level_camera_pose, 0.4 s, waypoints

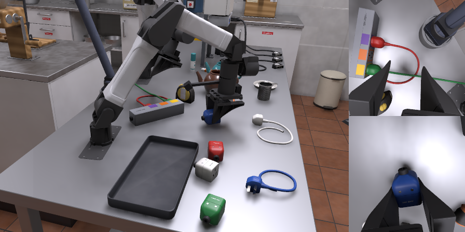R 138 460 920, -2 100 0, -31 -1 95, 41. L -86 358 1096, -37 89 -26, -54 3 84, 62. Camera 488, 1 45 90, 100 -3 0
R535615480498600500469499595041 L478589524463589474446503584062

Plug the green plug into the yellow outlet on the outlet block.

R535617479498600501481499598031
